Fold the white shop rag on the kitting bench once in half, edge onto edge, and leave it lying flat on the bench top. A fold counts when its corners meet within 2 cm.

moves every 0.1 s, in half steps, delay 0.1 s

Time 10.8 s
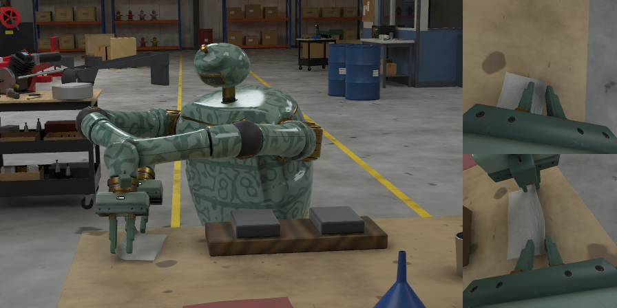C511 R441631687497572431400500505024e401577782 L437630648498591458400500505024e507577695

R498500501 L499498503
R486502502 L486500502
R469504504 L470502501
R462502507 L464502506
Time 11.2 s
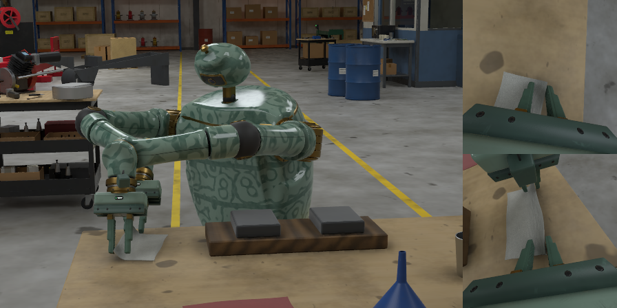C511 R438632687497572431400500505024e400578783 L434630648498591458400500505024e503578697

R467500513e479510522 L467500515
R484498535 L481498533
R497498557 L494496554
R504490578 L504496574e528462484
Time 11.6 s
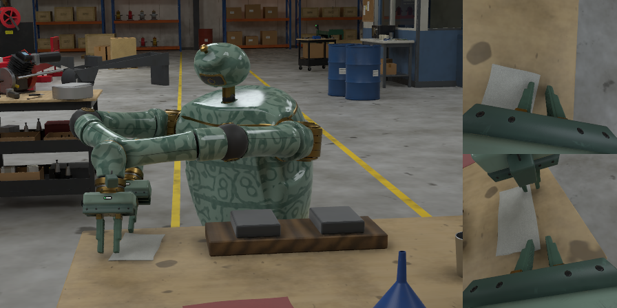C511 R434632694497572431400500505024e394578790 L429630654498591458400500505024e500578700

R506480590500500500516 L505498588
R506464595 L506496595500500500500
R505450588500500500530 L504490591500500500510
R506438573 L505474576
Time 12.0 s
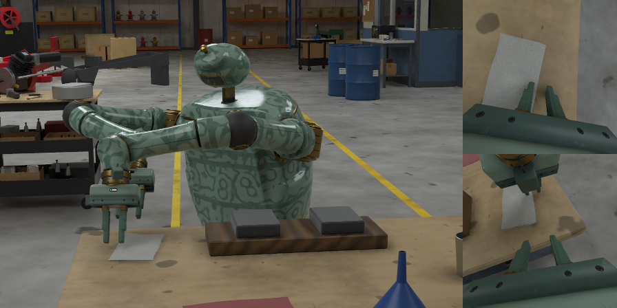C511 R435625712497572431400500505054e387572802 L430630672498590457400500505034e504570699

R506430558501500502516 L504452557502500499526
R506426541 L502424536
R504428526502500499515 L501402519502500499525
R502436516 L501398508
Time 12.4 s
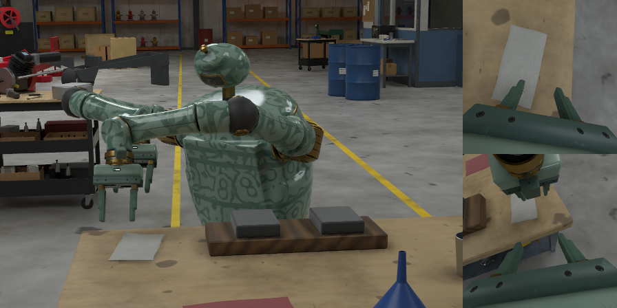C511 R436611722497572431400500505085e386563810 L431616681498591458400500505085e505561702

R502448510 L500410504
R502470506 L501444502
hold
L500498500
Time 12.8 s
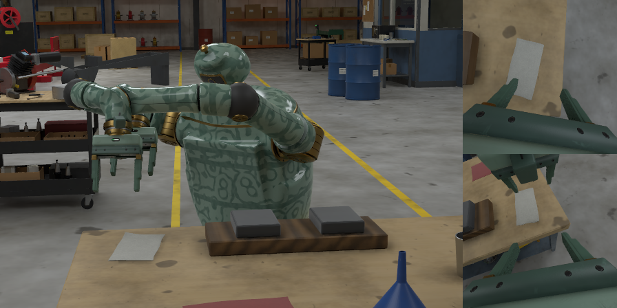C511 R436604723497572431400500505085e387560812 L431603681498591458400500505085e505555705

hold
hold
hold
hold
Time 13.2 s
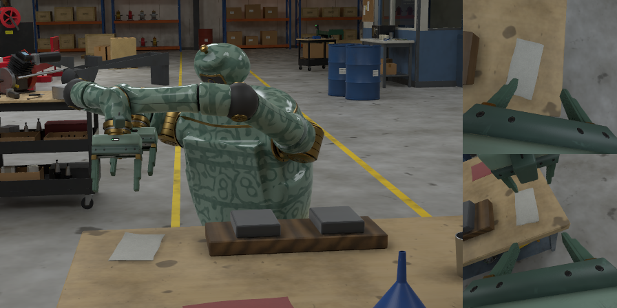C511 R436604723497572431400500505085e387560812 L431603681498591458400500505085e505555705

hold
hold
hold
hold
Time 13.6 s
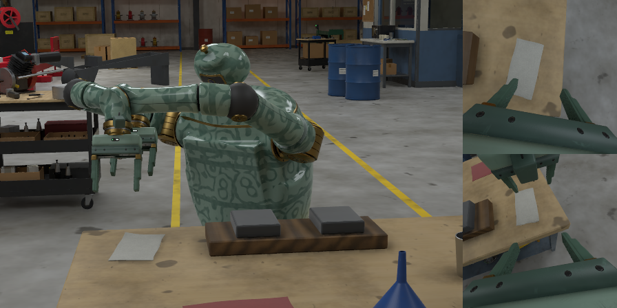C511 R436604723497572431400500505085e387560812 L431603681498591458400501505085e505555705

done
